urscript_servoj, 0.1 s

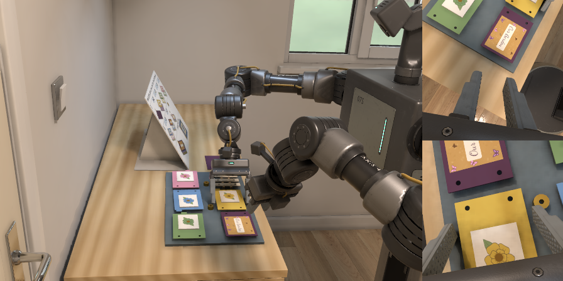R joints 86 34 -95 112 -53 0 -100, 488 -79 848, 4 53 -85, 100 -7 0, 93. L joints 88 51 -70 122 -71 10 -89, 482 179 976, 14 -55 -82, -97 -26 1, 28. Torso joints 656. Base. Camera 747 1015 1483, -16 -91 -37, -99 16 4
servoj([1.5084, 0.6008, -1.6662, 1.9537, -0.9202, -0.0062, -1.7535]) # right
rq_move(39) # right
servoj([1.5286, 0.8854, -1.2196, 2.1313, -1.2436, 0.1756, -1.5599]) # left
rq_move(191) # left
set_torso([0.656])
set_base([0.000, 0.000, 0.0000])

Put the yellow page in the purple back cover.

servoj([1.5081, 0.6014, -1.6662, 1.9558, -0.9202, -0.0070, -1.7526]) # right
rq_move(70) # right
set_base([0.000, 0.000, 0.0003])
